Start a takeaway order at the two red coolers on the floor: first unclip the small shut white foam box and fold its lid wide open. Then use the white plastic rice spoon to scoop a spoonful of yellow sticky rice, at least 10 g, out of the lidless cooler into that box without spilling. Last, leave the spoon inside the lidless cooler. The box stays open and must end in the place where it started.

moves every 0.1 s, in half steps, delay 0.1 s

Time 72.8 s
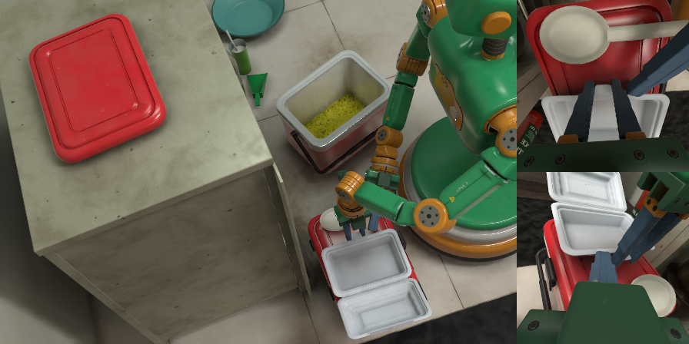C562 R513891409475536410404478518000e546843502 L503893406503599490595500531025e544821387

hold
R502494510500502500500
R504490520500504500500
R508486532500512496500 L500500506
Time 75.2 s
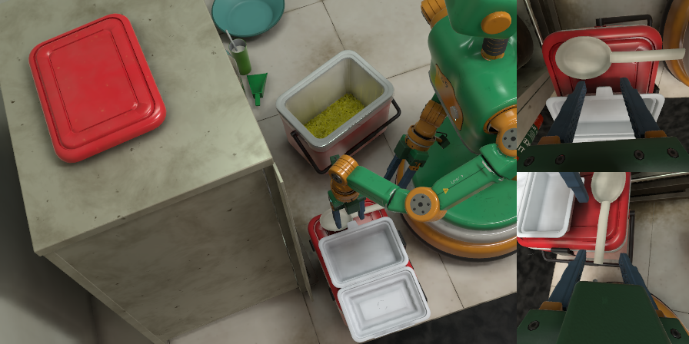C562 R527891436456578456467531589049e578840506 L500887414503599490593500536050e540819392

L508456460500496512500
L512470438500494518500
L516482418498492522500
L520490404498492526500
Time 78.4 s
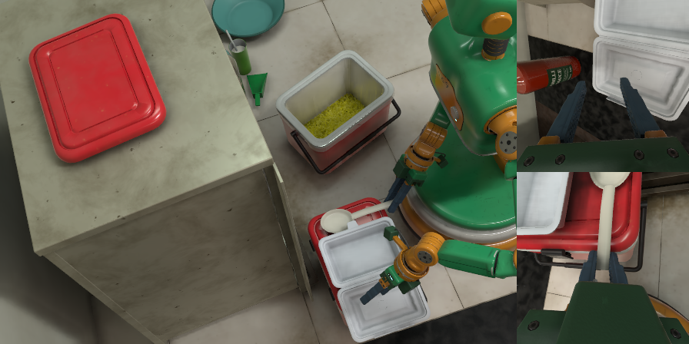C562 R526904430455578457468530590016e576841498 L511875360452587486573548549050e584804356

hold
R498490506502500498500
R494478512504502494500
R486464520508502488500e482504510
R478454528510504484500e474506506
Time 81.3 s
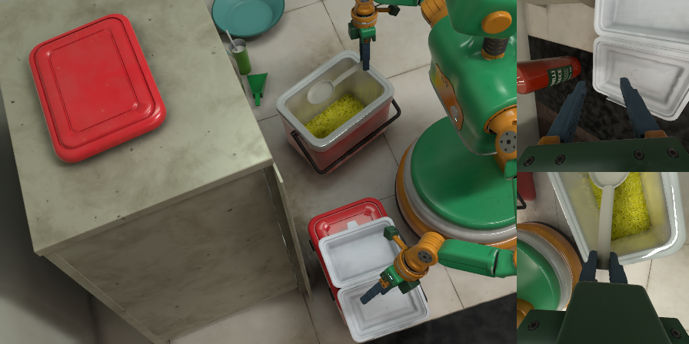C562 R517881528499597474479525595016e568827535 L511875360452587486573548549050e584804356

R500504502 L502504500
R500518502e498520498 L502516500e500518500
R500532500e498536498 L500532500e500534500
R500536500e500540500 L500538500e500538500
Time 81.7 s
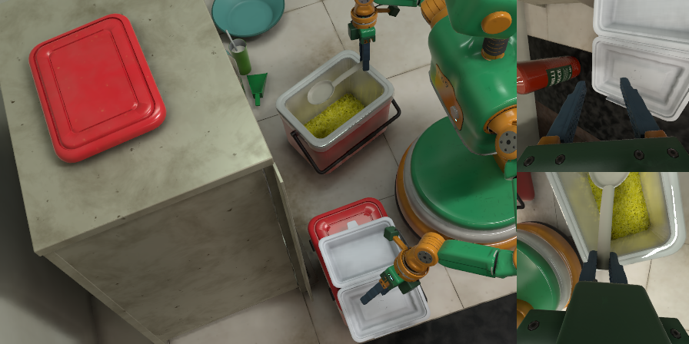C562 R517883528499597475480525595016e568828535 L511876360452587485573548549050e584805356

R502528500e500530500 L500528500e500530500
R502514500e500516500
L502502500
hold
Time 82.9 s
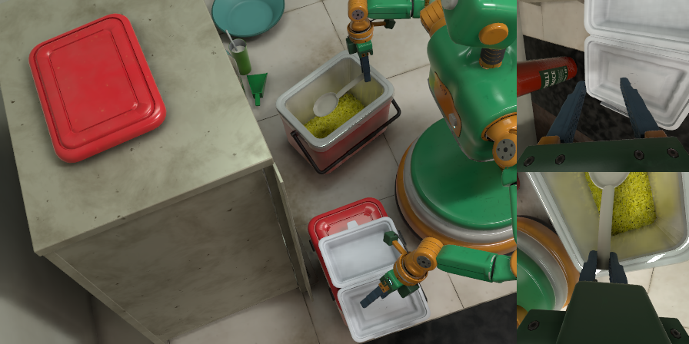C562 R519896528511597478483524596016e564835535 L511882360452587486573548549050e584811356

R502562496510500472500
R498554496510500474500
R494548496508500478500
R494542498506498486500
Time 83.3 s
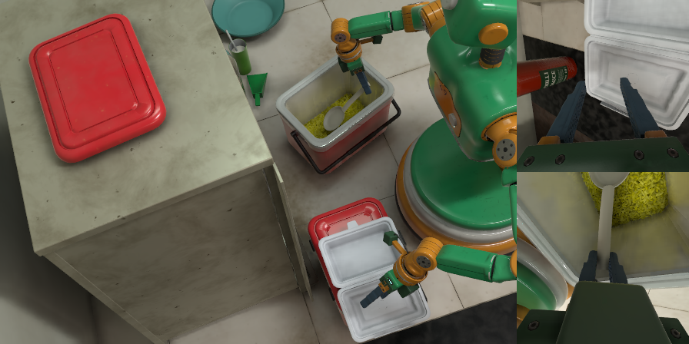C562 R519909527532594484488521597016e551838531 L511882360452587485573548549050e584811356

R496540500504498494500
R498538500502500502500
R496538500500500508500
R492534498496500514500
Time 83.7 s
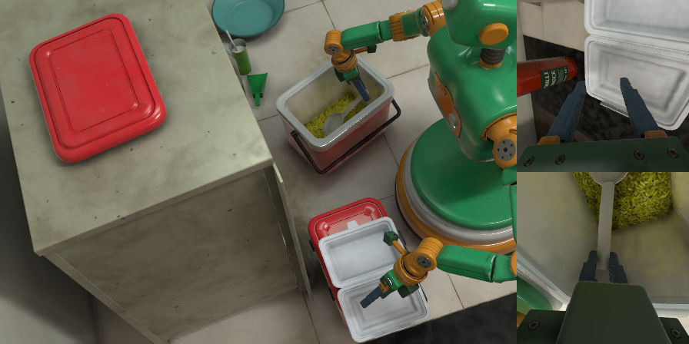C562 R518917527535593485489520597016e543840527 L511882360452587486573548549050e585811356

R490528496496502518500
R488524496496502518500
R484522496496500516500
R482520494496500514500
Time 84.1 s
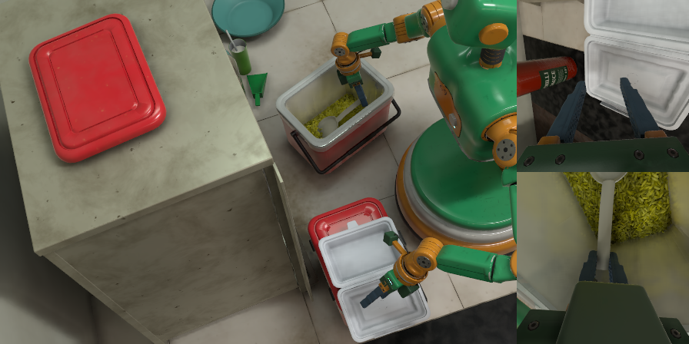C562 R516923526524595482487522597016e545841526 L511882360452587486573548549050e585811356

R480516494496500512500
R478516494496500512500
R478516492498500512500
R480514492498500512500
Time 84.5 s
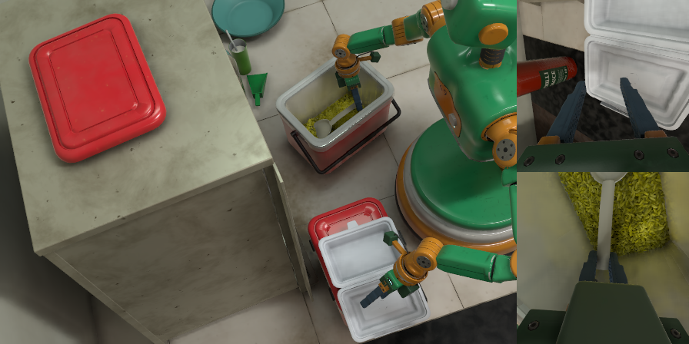C562 R512927525515597479485523596016e544842524 L511882360452587486573548549050e585811356

R480510492498500510500
R482506494496500508500
R486500496498500508500
R490490498498500508500
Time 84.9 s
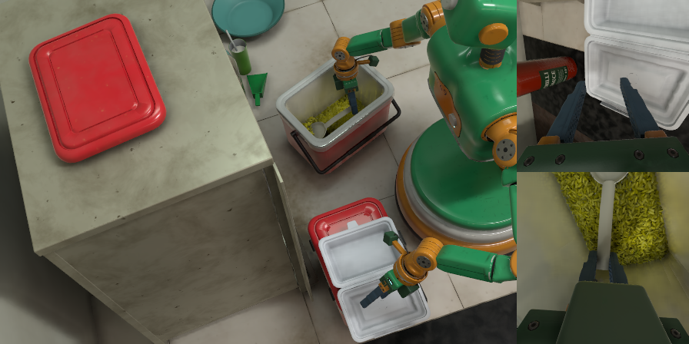C562 R509929524510597478483524596017e543843523 L511882360452587486573548549050e585811356

R496482500498500506500
R500474500496500506500
R504466500496500506500
R506458502498500506500
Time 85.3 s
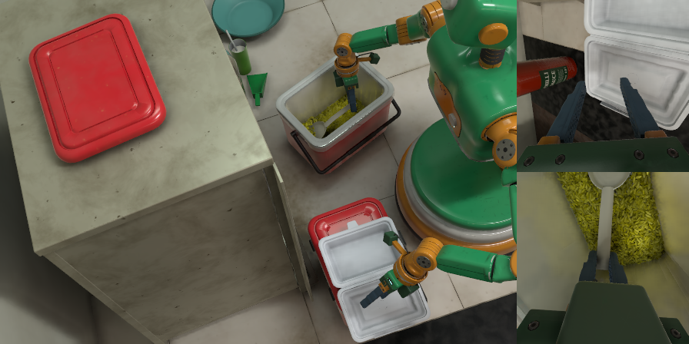C562 R508925524506597477482524595016e547842525 L511882360452587485573548549050e585811356

R508448504498500506500
R508438504496498506500
R508430506496498506500
R508428506496498506500
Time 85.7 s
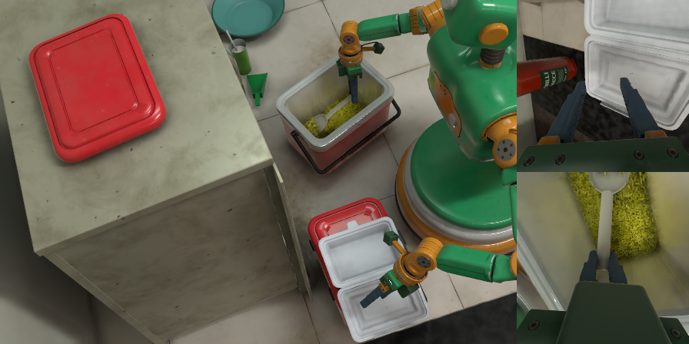C562 R509913524501597476480524595015e555840530 L511882360452587486573548549050e585811356

R508428504496498506500
R506430504496498504500
R508430504496498504500
R508428506498498506500
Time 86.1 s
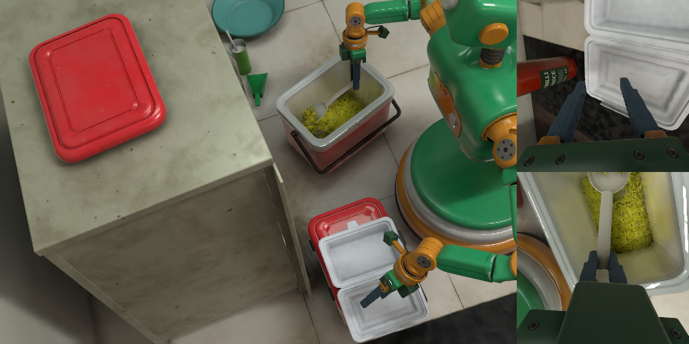C562 R510898525497596474478525594015e562835535 L511882360452587485573548549050e584811356

R506430506498498506500
R506444504498498504500
R506462502498498502500
R504480500
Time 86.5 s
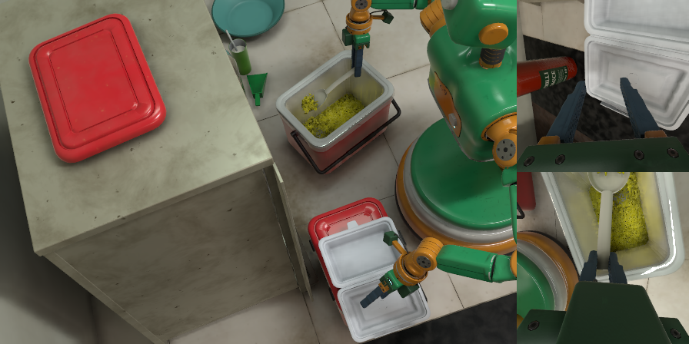C562 R511884526493596473475525594015e566831538 L511882360452587485573548549050e584812356

hold
R500498500
hold
hold
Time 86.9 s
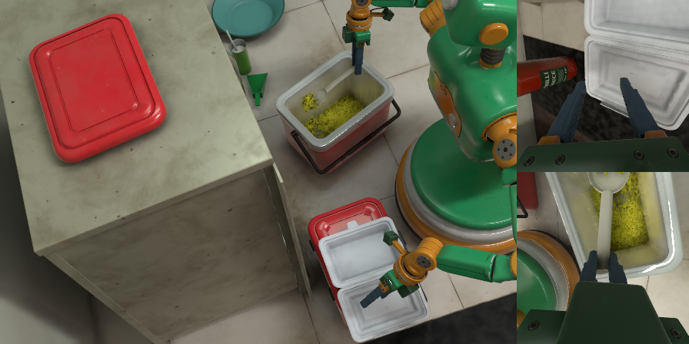C562 R511883526493596472475525593015e566831538 L511882360452587485573548549050e584811356

hold
R498500494500498506500
R494498484500494510500
R486496470502486516500
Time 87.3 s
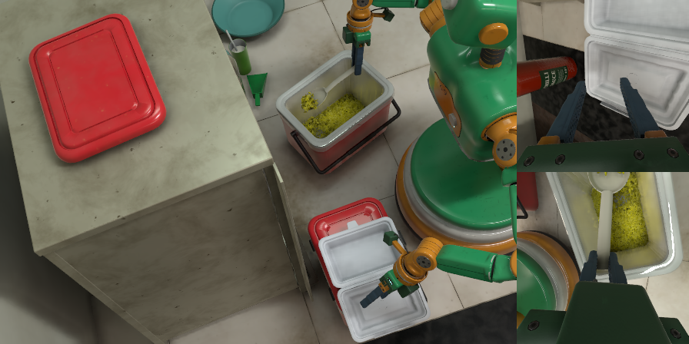C562 R511883525491596472474525593015e567831538 L511882360452587485573548549050e584811356

R478494456502480522500
R474492444502476524500
R472490438502476522500e494516486
R472488434500474518500
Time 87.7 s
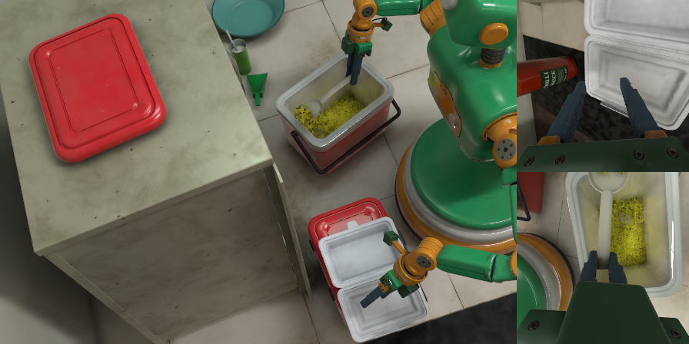C562 R506882515482594473457517589015e568833536 L511882360452587485573548549050e584811356

R472486430498472514500
R474484426498472510500
R476482422498470506500
R476480418496470504500
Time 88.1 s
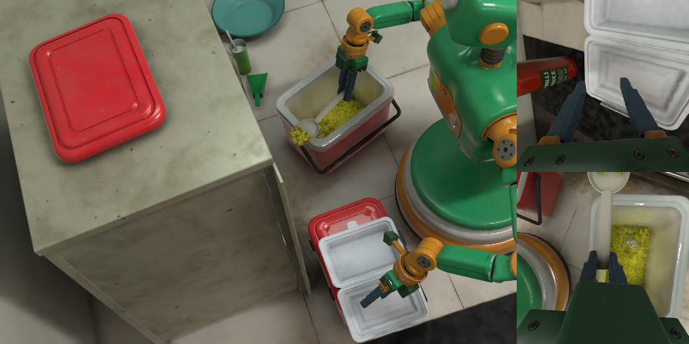C562 R501879501480593470440512579015e561835535 L511882360452587485573548549050e584811356

R478480418496470502500
R486480418496472502500
R496482420496472502500
R506484420496474502500
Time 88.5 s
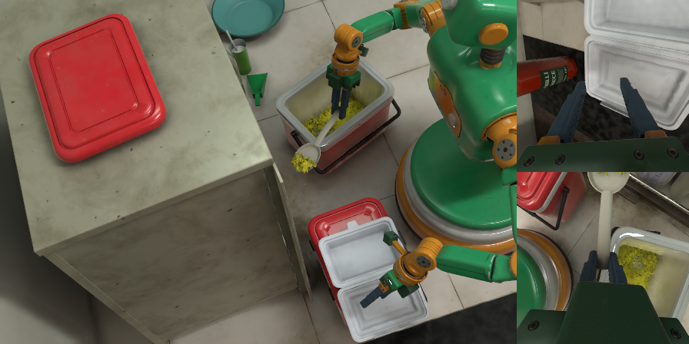C562 R497876484486593467424512564015e546836533 L511882360452587485573548549050e584811356

R516486422496474500500
R526486424496474500500e468520456
R536488426496476500500e474518456
R540490426496478500500e470508462
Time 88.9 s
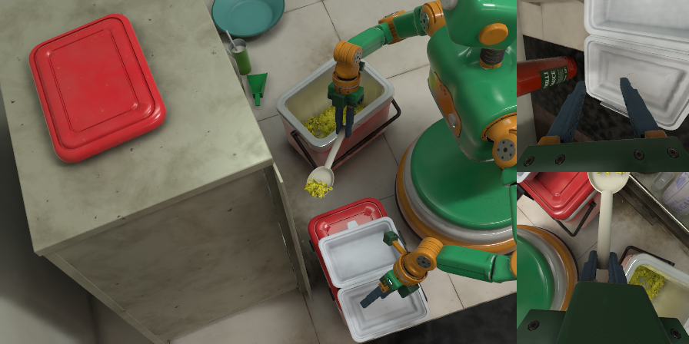C562 R501873468493593464414512549015e537839525 L511882360452587485573548549050e584811356

R542492426496478498500e468502464
R542494428496482494500e466500462
R542498430496486490500e470502454
R540504432496490486500
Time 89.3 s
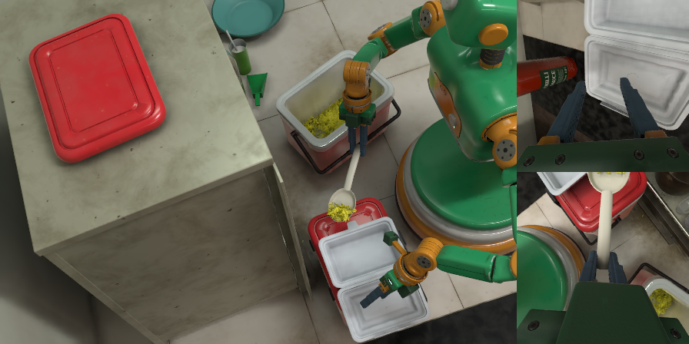C562 R509872453500593463408515537015e530840516 L511882360452587485573548549050e585811356

R540508432494492484500e486506450
R538510436494496482500e486502458
R534510444496498482500e492502460
R526508458496500486500e498504468
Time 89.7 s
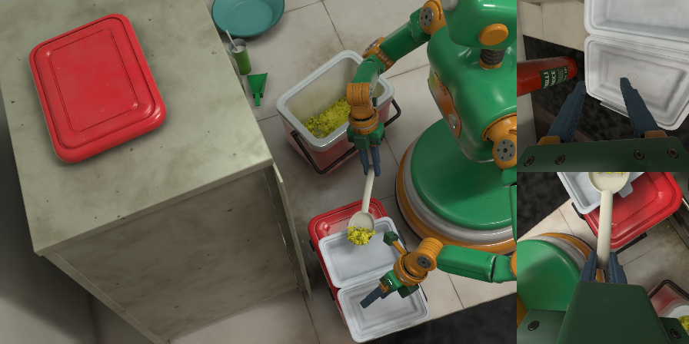C562 R517874439513591462409526532015e526841506 L511882360452587486573548549050e585811356

R518504474496500490500
R510502488
hold
hold
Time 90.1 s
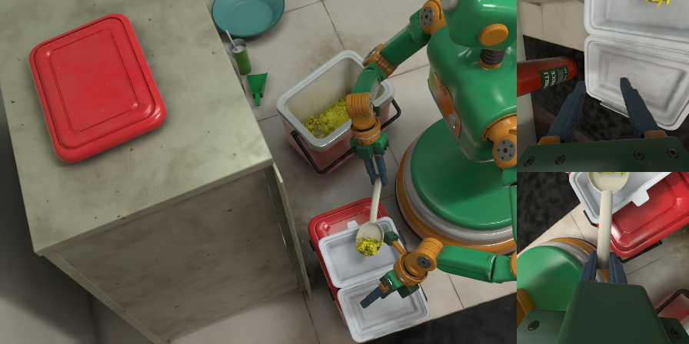C562 R520875434518590460411532532015e526842501 L511882360452587486573548549050e585811356

hold
hold
R502498500500506488500
R506496498500512472500
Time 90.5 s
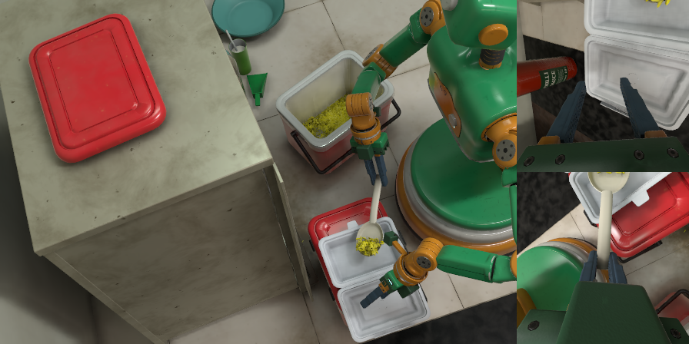C562 R520875434519590460411533532015e526842501 L511882360452587486573548549050e585811356

R510496494500518458500
R510494494498522450500
R508492492498522446500
R506492492498522446500
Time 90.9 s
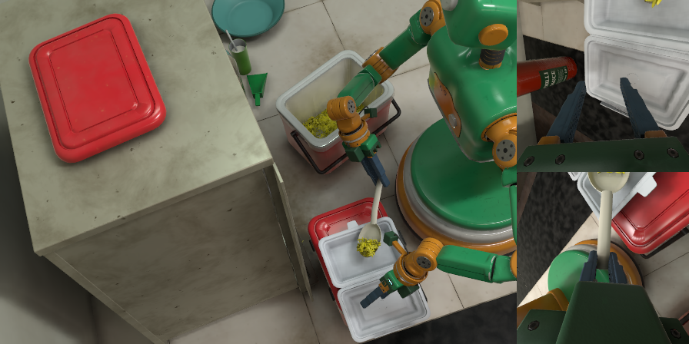C562 R522874433541580456432559543015e525842499 L511882360452587486573548549050e585811356

R504492492498524446500
R502492492498524448500
R502492494496524448500
R502494494494526450500
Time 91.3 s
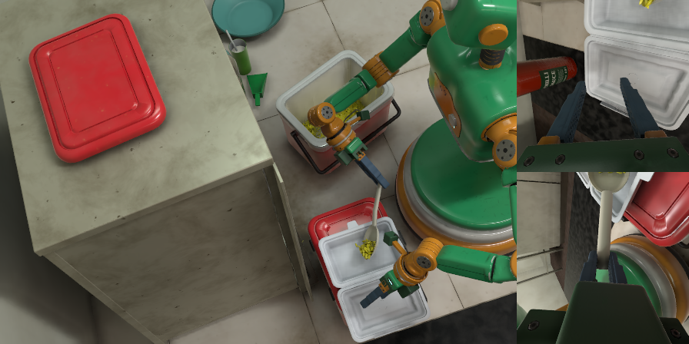C562 R523872431559561447464579550015e525842496 L511882360452587486573548549050e585811356

R502496496490528452500
R504496496488528454500
R504496498488528454500
R504498496486526454500
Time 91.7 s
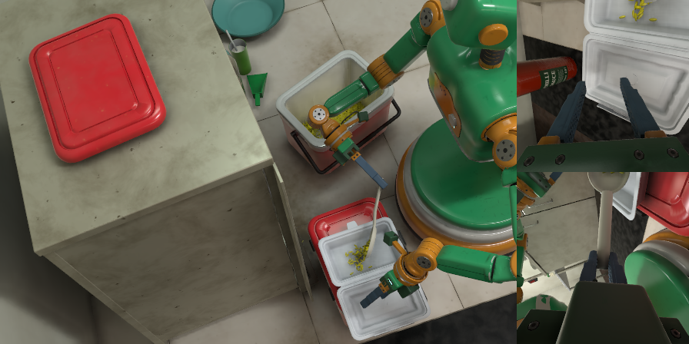C562 R523871429564529429510589545015e528844496 L511882360452587486573548549050e585811356

R504496496486526454500
R502496496486528454500
R502496498488528456500
R502496496488526456500
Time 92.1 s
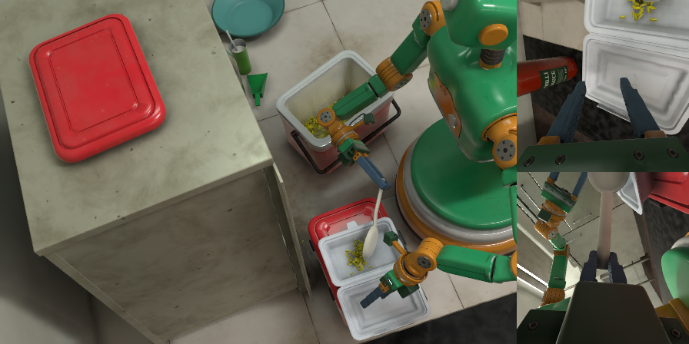C562 R523870429553501415548583530015e534847496 L511882360452587486573548549050e585811356

R500496498490522464500
R500496498492516476500
R500498500496508488500
hold
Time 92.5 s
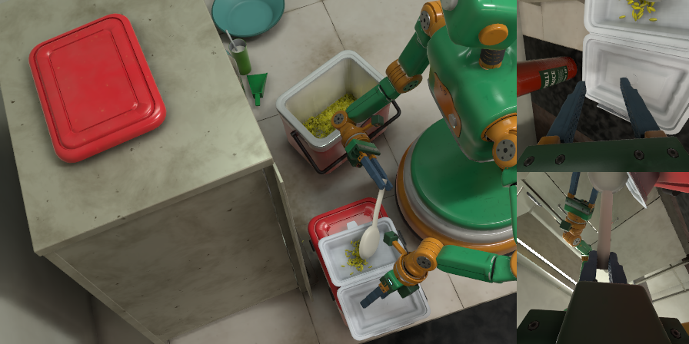C562 R524870428538484409569571516015e540849495 L511882360452587486573548549050e585811356

hold
hold
hold
hold
hold
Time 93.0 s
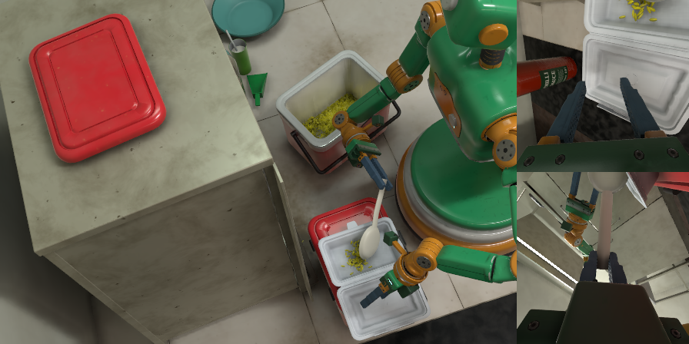C562 R523870428538484409569570516015e540849495 L511882360452587486573548549050e585811356

R502492504502494512500
R502482506506486526500
R502474512510478544500
R500468518512472556500
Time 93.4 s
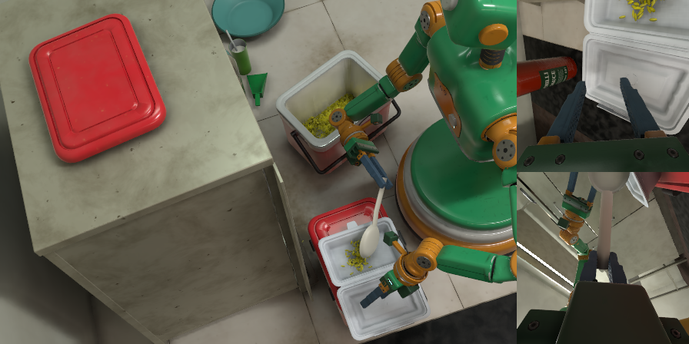C562 R524868429543490410561576522015e540849497 L511882360452587486573548549050e585811356

R496470526516472562500
R490478534516474564500
R482490544516478566500
R476502552516480568500
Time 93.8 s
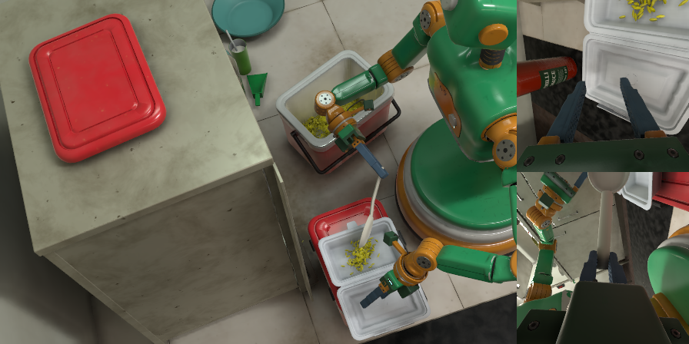C562 R523862434557524422518590540015e534846503 L511882360452587486573548549050e585811356

R470508560516482568500e476472554
R466514564516482568500
R458518570516482566500
R450522576516480562500
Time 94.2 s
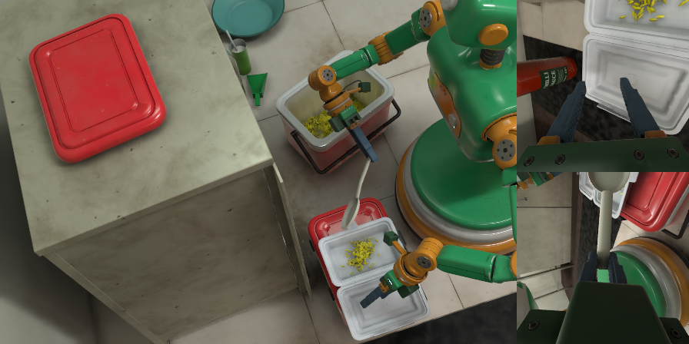C562 R517864446546560434468580551015e529841513 L511882360452587486573548549050e585811356

R442526582514474554500
R432530588512470548500
R420532592510466542500
R414530594510462538500
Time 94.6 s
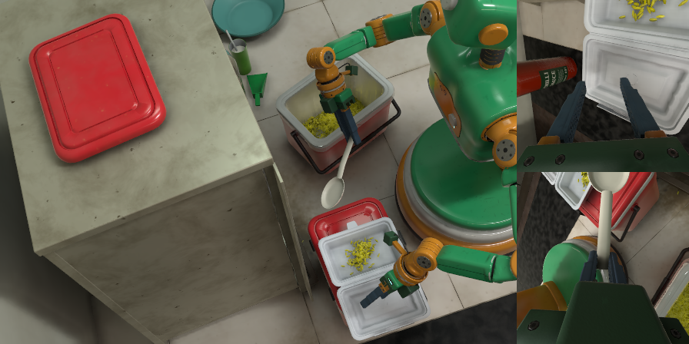C562 R504869463528581447431555547015e528835522 L511882360452587486573548549050e585811356

R410530594512460536500
R410528592512460534500 L500500504500500500503
R416524590512462534500 L496498522500502496500
R426520590512464532500 L492496546498504490500
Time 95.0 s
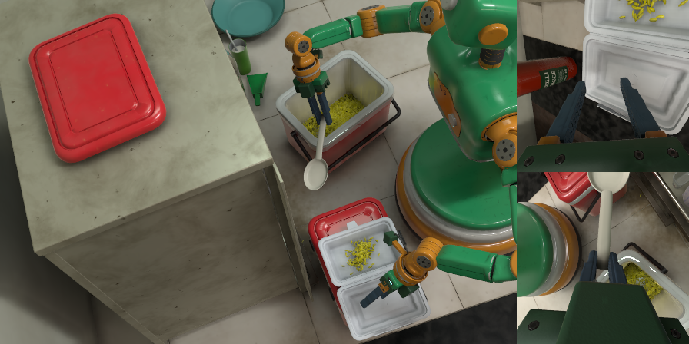C562 R486875482520589459409533526015e521828523 L510882361452587486573548549053e585812356

R450518592512468526500 L486494576496508484500
R478516596510474518500 L482492598496510478500
R508514600510480512500 L480492608498512476500
R532512602510486506500 L478492610498512476500
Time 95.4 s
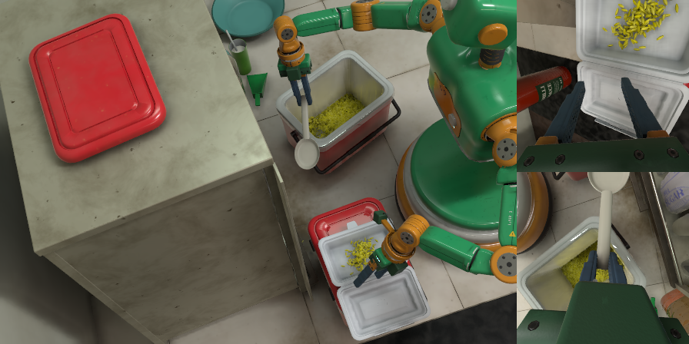C562 R475878502512594469401514505015e519823525 L508881375462591486580541544053e574818359

R546510602510488502500 L478492610496512476500
R552510604510488500500 L480492608496512476500
R552512604510490498500 L482492604498512476500
R552510600510490498500 L482492598500510478500
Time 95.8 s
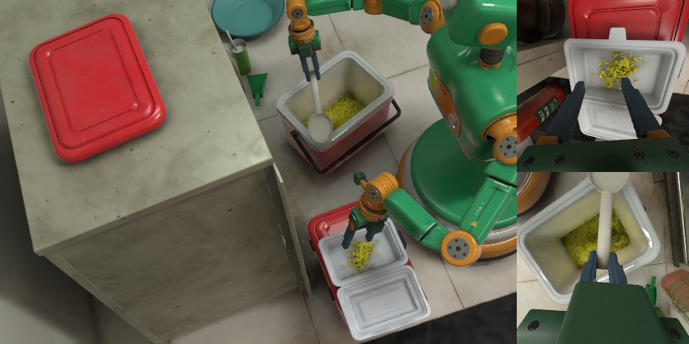C562 R482880521511596476401511497015e527819536 L503880396476596486589528537053e553824372

R544508582510492498500 L486494574500508484500
R532506558508494500500 L492496548500506492500
R518502530 L496500522
hold
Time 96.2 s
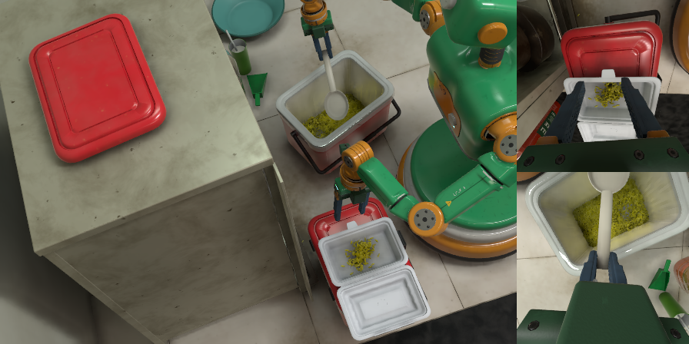C562 R492882541512598483401511490015e534815542 L500878415490598485594514530053e540823386

hold
L500500500
hold
hold
R504500500
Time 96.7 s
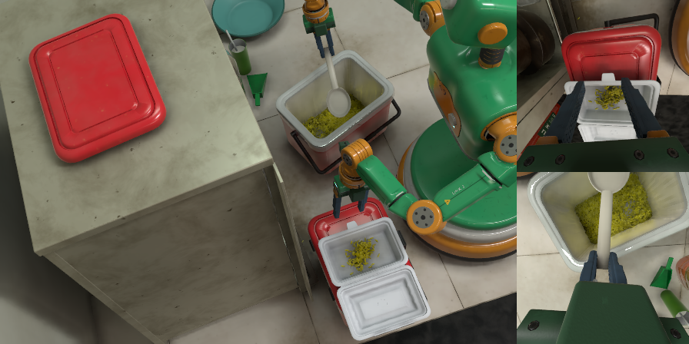C562 R492882542513598484401511490015e534814542 L500878416490598485594514530053e540823387

hold
R504498498
hold
hold
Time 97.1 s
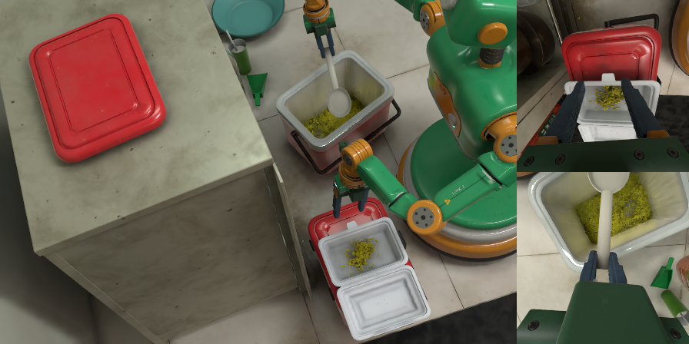C562 R493882542513598484401511490015e534814543 L500878416490598486594514530053e540823387

hold
R502508498506500500500 L502512498
R502518496514500502500 L502526498
R504532490522500504500 L502544496
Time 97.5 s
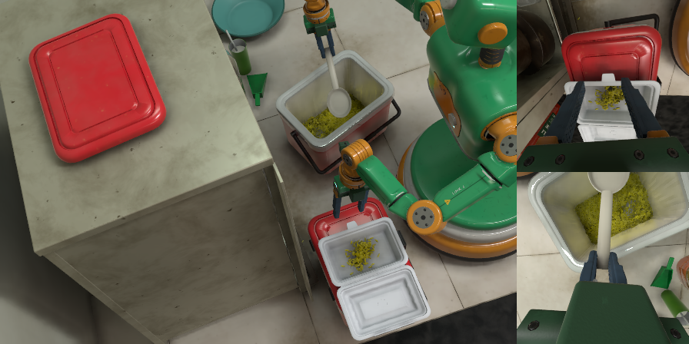C562 R493883542513598485401511490015e535814543 L500879416490598486594514530053e540823387

R504542486528500506500 L502556496
R504548482530500506500 L504556492
R502552480530500506500 L504546488
R502558480526500506500 L506528484
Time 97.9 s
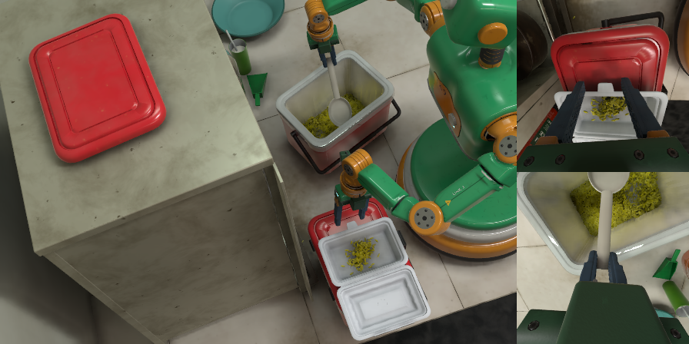C562 R494892539510599506401511493015e536817542 L500890415490598485594514530053e542827388

R502562482520500506500 L508510480
R502562486514500504500 L510502476
R502560490510500504500 L510500474
R502552494 L510500474
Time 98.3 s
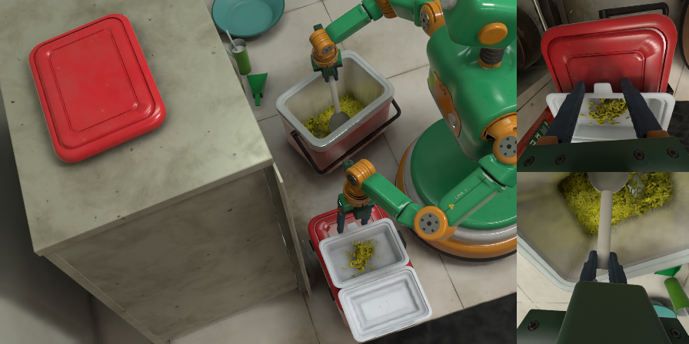C562 R494905536507597522401509494015e535827536 L502894410489598486594515530053e545828385

R500540496502500502500 L508500476
R500528498 L506500480
R502518498 L506500488
R502508500 L502498498
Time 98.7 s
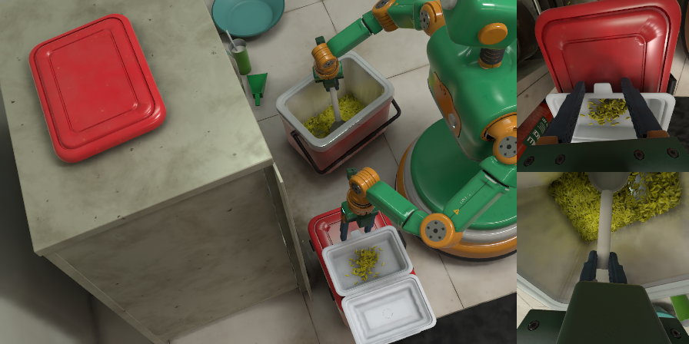C562 R494914535507597524400508495015e534832531 L503894406489598486594515530053e547828381

R500504500502500500518 L498492506
R500502500 L496470510
L498446506
L502432498
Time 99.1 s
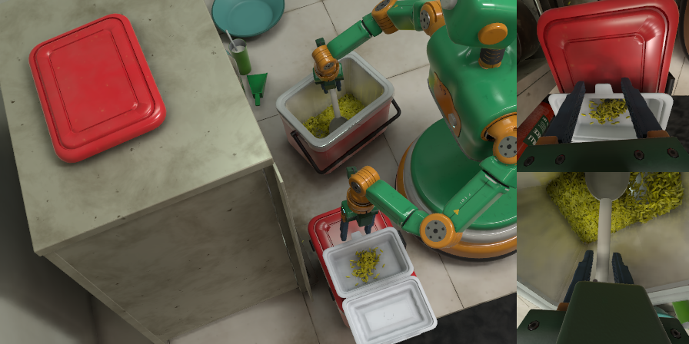C562 R494915535507597524400508495033e533833530 L503891406489598485594515530053e547827381

R502494500 L504430484500498504500
R500482498498500500500 L508442458502494510500
R500464496492500500500 L512460434504492516500
R502438492484502500500 L516470418504490520500
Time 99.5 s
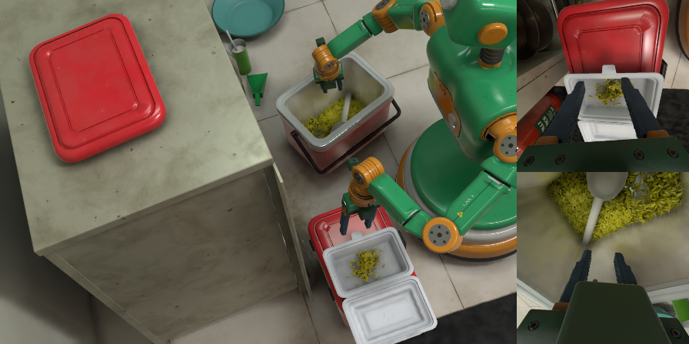C562 R494914535507597524400508495033e534832531 L503877403486598486593518532053e548822375

R504418488474502498500 L516474414502488520500
R504404484462504496500 L514480428500490516500
R504400480456504496500 L510488448500494512500
R504414478460502496500 L506494472
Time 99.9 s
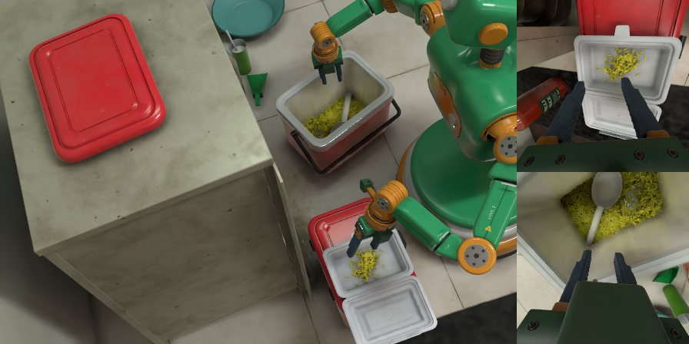C562 R494898533507600506400508495033e537822540 L506872386473595487587530539053e562817362

R504436482470502496500
R502466490482502498500
hold
hold
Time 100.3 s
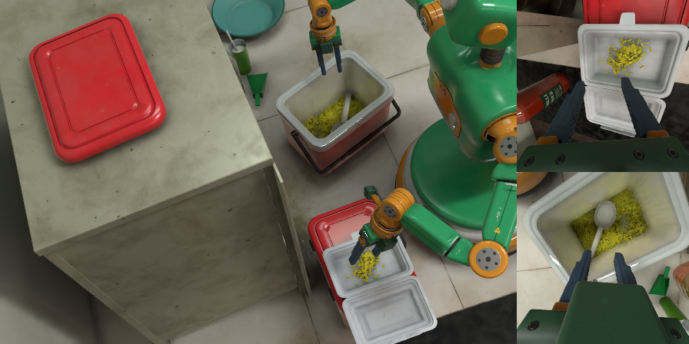C562 R494884529508598484400507495033e538812545 L507871383470595487586532540053e565816360

R502498500
hold
hold
hold
hold
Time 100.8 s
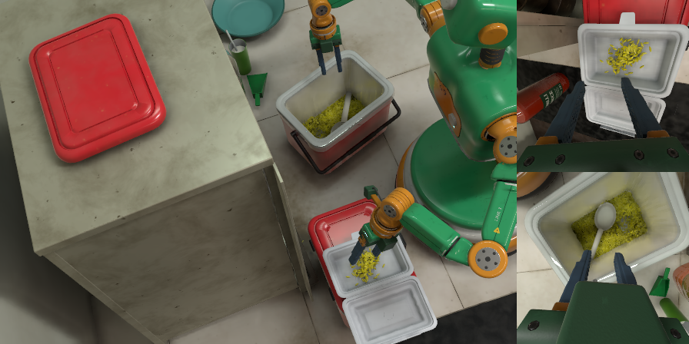C562 R494884529508598483400508495033e538812545 L507871383471595487586532540053e565816360

R500498500
hold
hold
hold
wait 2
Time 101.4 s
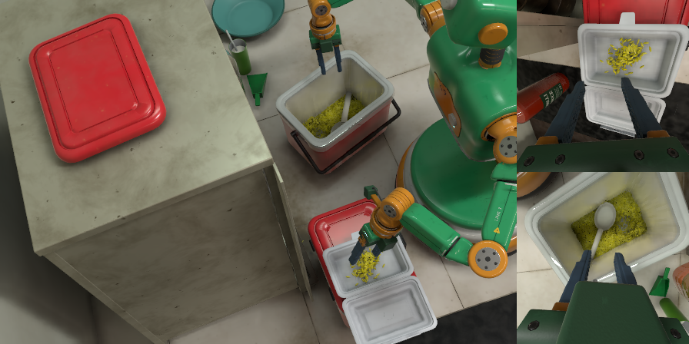C562 R494884529508598483400508495033e538812545 L507871383471595487586532540053e565816360

hold
hold
hold
hold
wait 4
